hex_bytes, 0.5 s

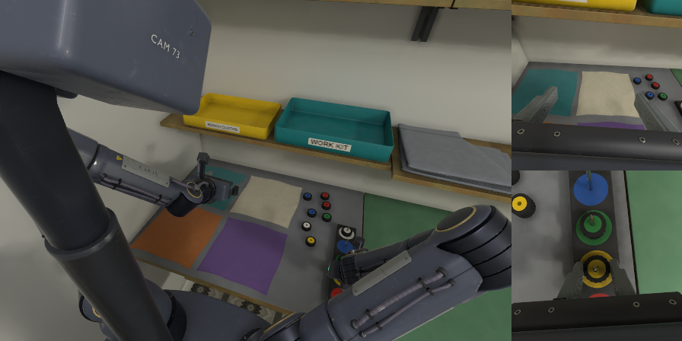R 286 783 453, 15 88 45, 95 0 -32, 37. L -87 536 631, 35 44 83, 92 0 -38, 110. Base. Camera 819, 1 62 78, 100 -1 0

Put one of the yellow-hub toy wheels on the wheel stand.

7FA7FA803800800800828800800800800800800000800800800
